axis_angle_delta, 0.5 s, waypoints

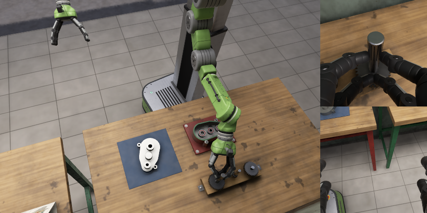R 609 -65 234, 21 71 -67, 95 -32 -4, 126, tips 18 -74 147, 18 74 147, -18 74 147, -18 -74 147. L 304 748 82, 42 63 -65, 84 -55 0, 10, tips 18 14 145, 18 -12 145, -18 -5 146, -18 5 146. Base. Camera 672 824 1019, -28 -43 -86, -87 48 5

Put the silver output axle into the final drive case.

right position: 0.0 0.0 0.0; rotation: 0.62 -0.78 0.02 0.1
left position: -0.9 -2.8 4.4; rotation: 0.86 -0.50 0.09 0.2; gripper: 0.0; thumb: 0.0 -2.2 -1.1; index: 0.0 3.1 -1.8; middle: 0.0 3.3 -2.3; ring: 0.0 -3.4 -2.3
base: 0.0 0.0 0.0
